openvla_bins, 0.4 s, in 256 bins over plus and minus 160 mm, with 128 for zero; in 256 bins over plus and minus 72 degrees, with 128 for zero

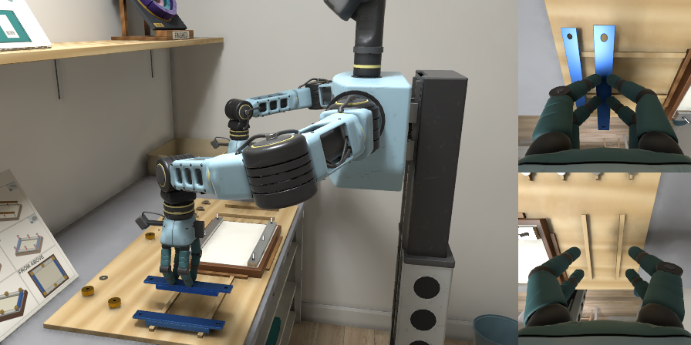R -61 23 1533, 0 96 28, 21 -28 94, 64, tips 19 -40 131, 19 40 131, -19 40 131, -19 -40 131. L -156 211 990, 0 96 29, 21 -28 94, 6, tips 19 10 131, 19 -12 132, -19 -12 132, -19 10 131. Base. Camera 1403, 0 -96 -29

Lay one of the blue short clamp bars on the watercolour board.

128 128 128 128 128 128 146 128 128 128 128 128 128 128 128 128 128 128 128 149 102 201 128 128 128 0 128 128 128 128 128 128 128 128 128 128 128 128 128 128 128
